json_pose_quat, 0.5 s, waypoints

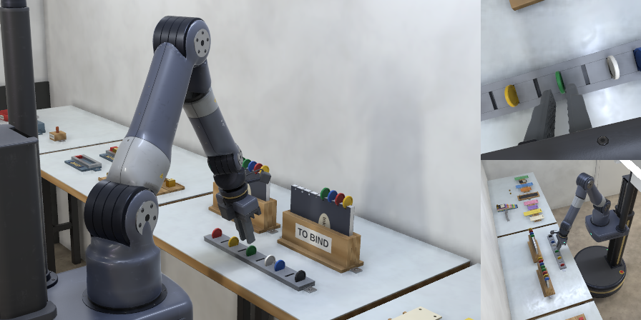R 481 149 885, 31 0 -95, 1 -100 0, 16. Base. Camera -542 -1137 1569, 59 76 -28, 79 -61 1
{"arm": {"position": [0.481, 0.149, 0.885], "rotation": [0.001, -0.988, -0.005, -0.157], "gripper": 0.016}, "base": [0.000, 0.000, 0.000]}

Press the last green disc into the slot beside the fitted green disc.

{"arm": {"position": [0.493, 0.150, 0.852]}, "base": [0.000, 0.000, -0.001]}
